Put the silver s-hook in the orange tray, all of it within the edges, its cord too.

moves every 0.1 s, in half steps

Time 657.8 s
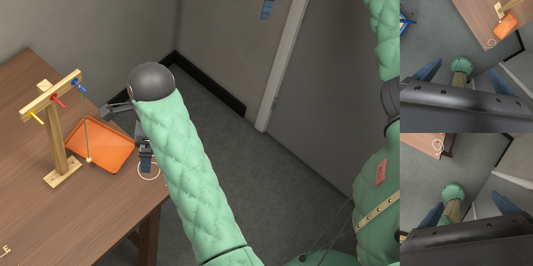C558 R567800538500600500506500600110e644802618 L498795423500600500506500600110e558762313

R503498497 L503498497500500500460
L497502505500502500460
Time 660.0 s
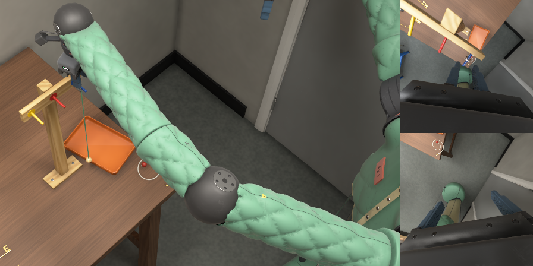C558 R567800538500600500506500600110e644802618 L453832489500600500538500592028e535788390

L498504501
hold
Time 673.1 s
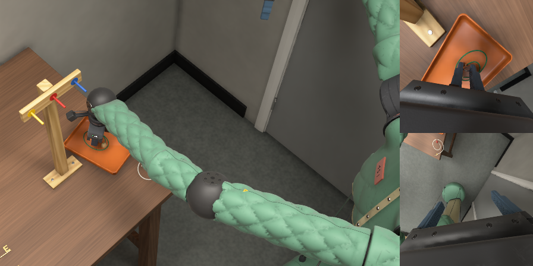C558 R567800538500600500506500600110e644802618 L454947513486599497509505599016e539852422

hold
hold
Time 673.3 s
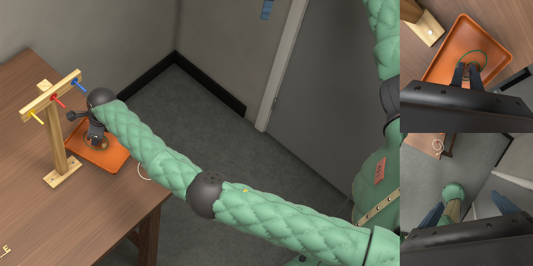C558 R567800538500600500506500600110e644802618 L454947513486599497509505599016e539852422

hold
hold
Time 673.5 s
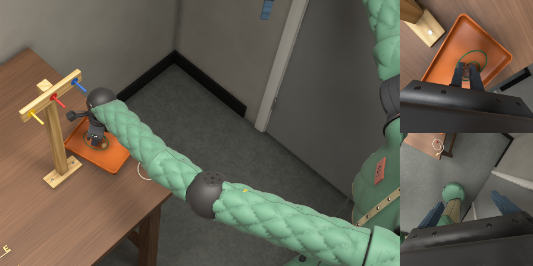C558 R567800538500600500506500600110e644802618 L454947513486599497509505599016e539852422

hold
hold
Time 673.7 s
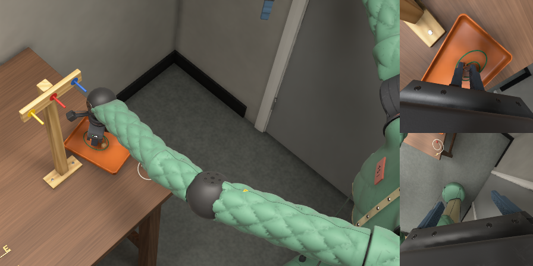C558 R567800538500600500506500600110e644802618 L454947513486599497509505599016e539852422

hold
hold
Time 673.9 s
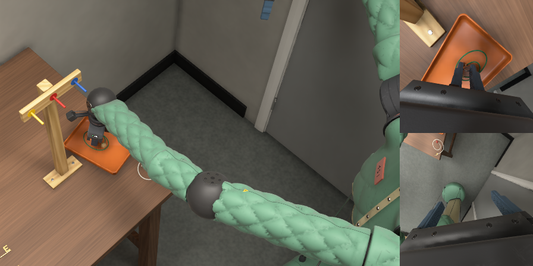C558 R567800538500600500506500600110e644802618 L454947513486599497509505599016e539852422

hold
hold
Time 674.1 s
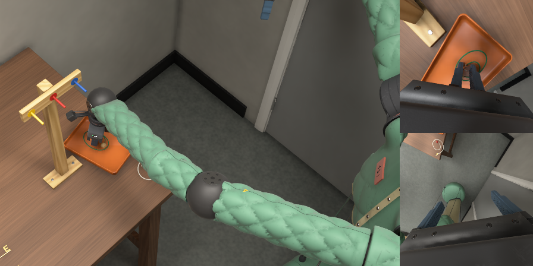C558 R567800538500600500506500600110e644802618 L454947513486599497509505599016e539852422

hold
hold
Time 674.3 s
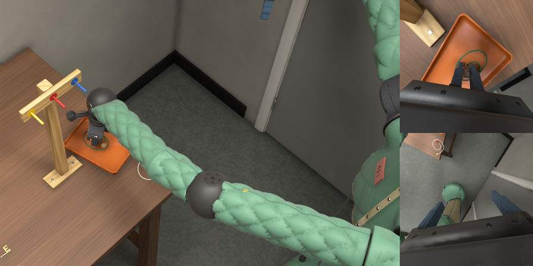C558 R567800538500600500506500600110e644802618 L454947513486599497509505599016e539852422

hold
hold
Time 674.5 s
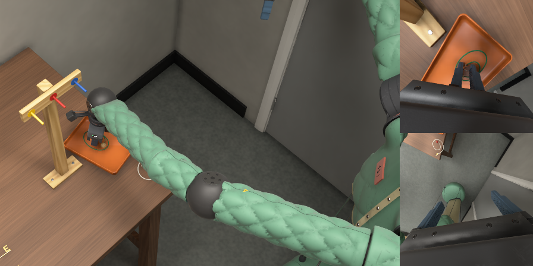C558 R567800538500600500506500600110e644802618 L454947513486599497509505599016e539852422

hold
hold
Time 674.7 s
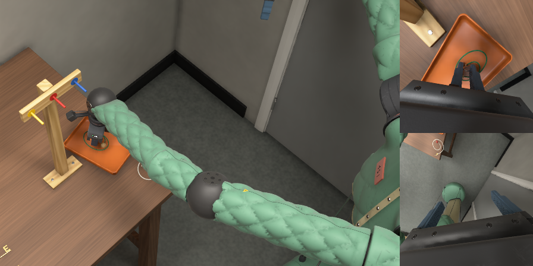C558 R567800538500600500506500600110e644802618 L454947513486599497509505599016e539852422

hold
hold
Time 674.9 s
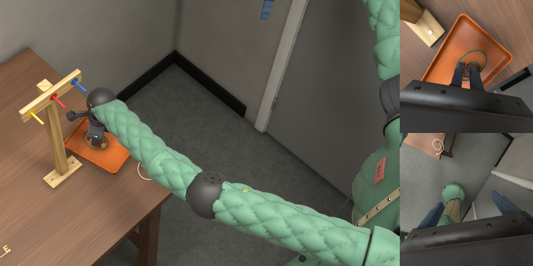C558 R567800538500600500506500600110e644802618 L454947513486599497509505599016e539852422

hold
hold
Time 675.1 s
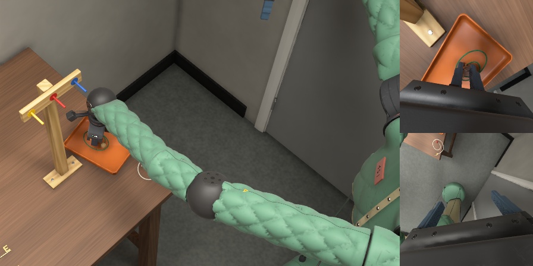C558 R567800538500600500506500600110e644802618 L454947513486599497509505599016e539852422

hold
L505496496500500500518
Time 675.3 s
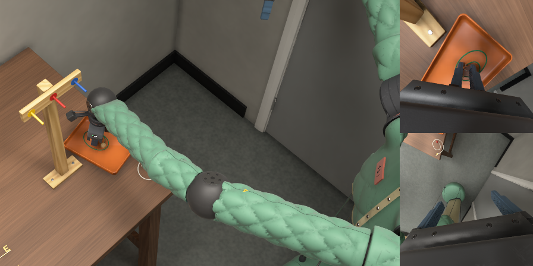C558 R567800538500600500506500600110e644802618 L454947513486599497509505599016e539852422

hold
hold
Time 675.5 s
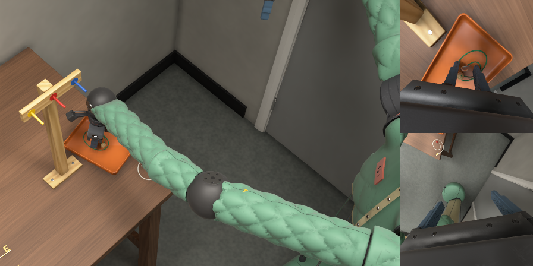C558 R567800538500600500506500600110e644802618 L454948513486599497509505599034e539852422

hold
hold
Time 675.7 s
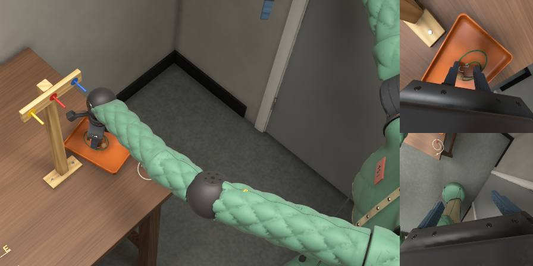C558 R567800538500600500506500600110e644802618 L454948513486599497509505599034e539852422

L506484498
L509468498
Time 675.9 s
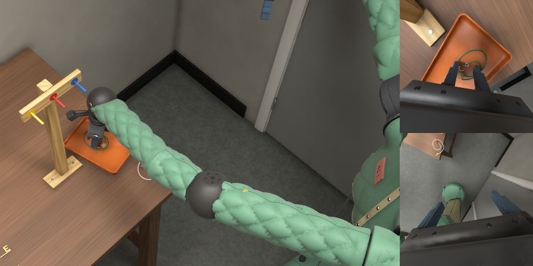C558 R567800538500600500506500600110e644802618 L454946513486599497509505599034e539851422

L510440499
L513416500e498456504
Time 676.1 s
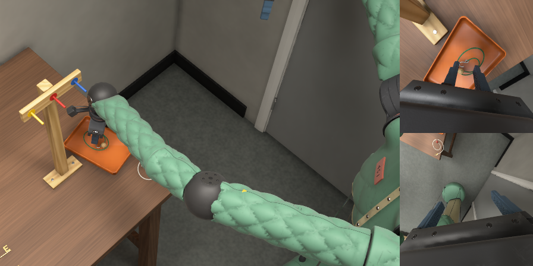C558 R567800538500600500506500600110e644802618 L455939514486599497509505599034e537847419

L516404500
L516398500
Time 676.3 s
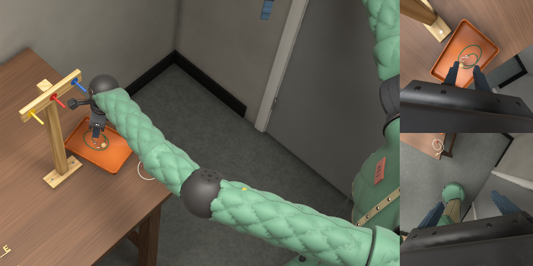C558 R567800538500600500506500600110e644802618 L456932514486599497509505599034e535838416

L515412503
L510434499
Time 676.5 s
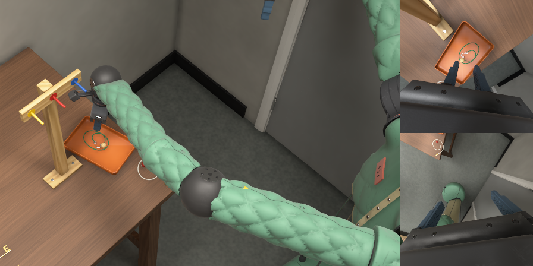C558 R567800538500600500506500600110e644802618 L457922514486599497509505599034e534832414

L509464498
hold
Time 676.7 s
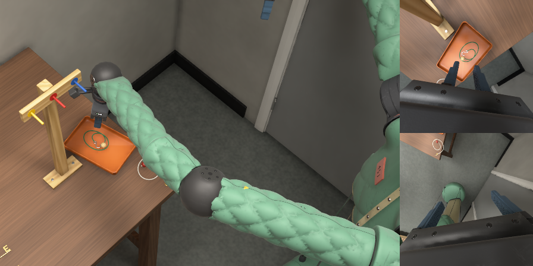C558 R567800538500600500506500600110e644802618 L458918514486599497509505599034e534829413

hold
hold
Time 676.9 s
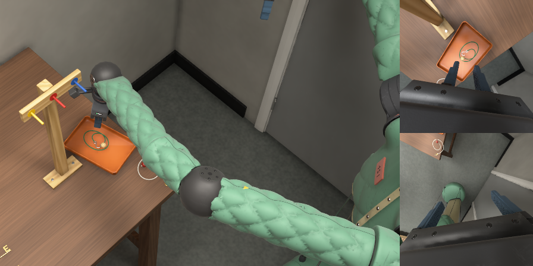C558 R567800538500600500506500600110e644802618 L458918514486599497509505599034e534829413

hold
hold
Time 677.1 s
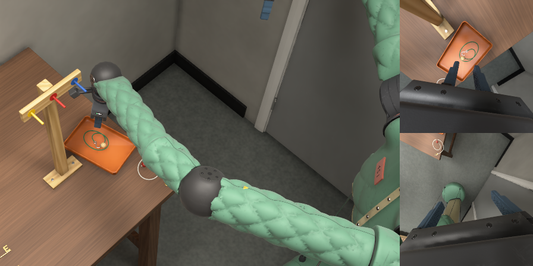C558 R567800538500600500506500600110e644802618 L458918514486599497509505599034e534829413

hold
hold
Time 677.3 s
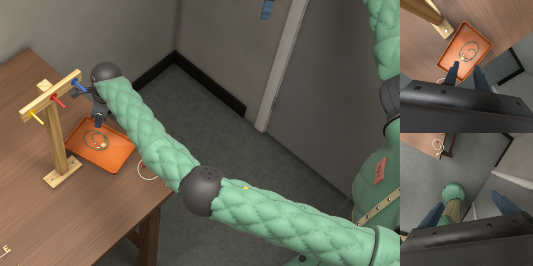C558 R567800538500600500506500600110e644802618 L458918514486599497509505599034e534829413

L503496497
hold
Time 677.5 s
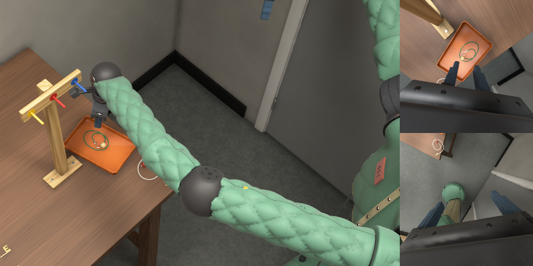C558 R567800538500600500506500600110e644802618 L458918514486599497509505599034e534829413

hold
hold
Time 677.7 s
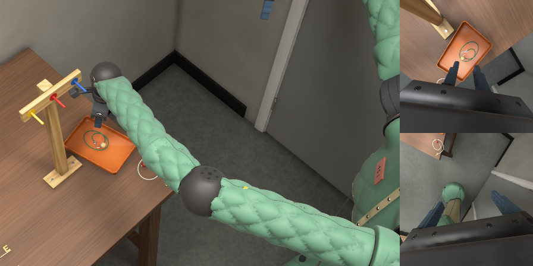C558 R567800538500600500506500600110e644802618 L458918514486599497509505599034e534829413

hold
hold
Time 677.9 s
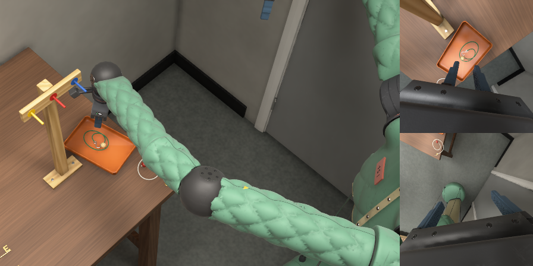C558 R567800538500600500506500600110e644802618 L458918514486599497509505599034e534829413

hold
hold
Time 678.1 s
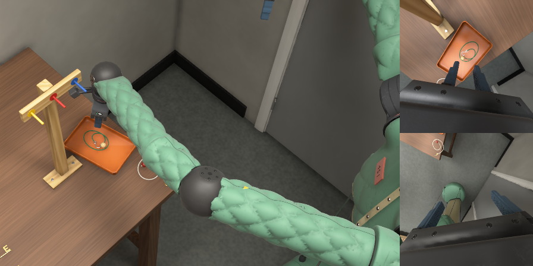C558 R567800538500600500506500600110e644802618 L458918514486599497509505599034e534829413

hold
hold
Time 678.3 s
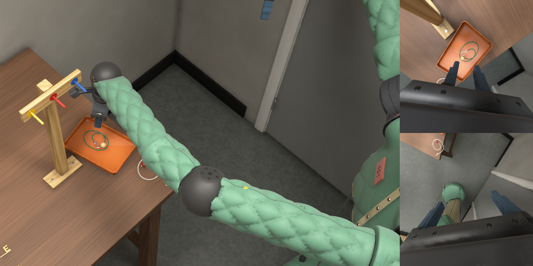C558 R567800538500600500506500600110e644802618 L458918514486599497509505599034e534829413

hold
hold
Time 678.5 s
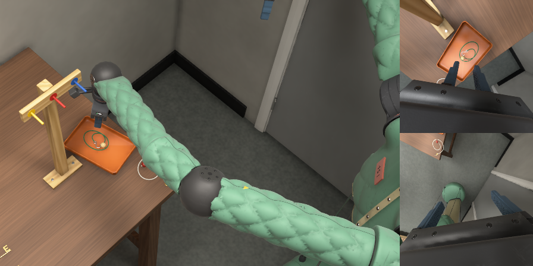C558 R567800538500600500506500600110e644802618 L458918514486599497509505599034e534829413

hold
hold
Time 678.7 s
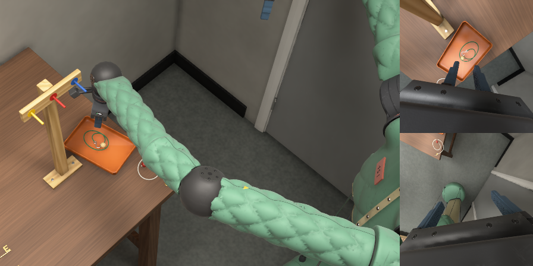C558 R567800538500600500506500600110e644802618 L458918514486599497509505599034e534829413

done
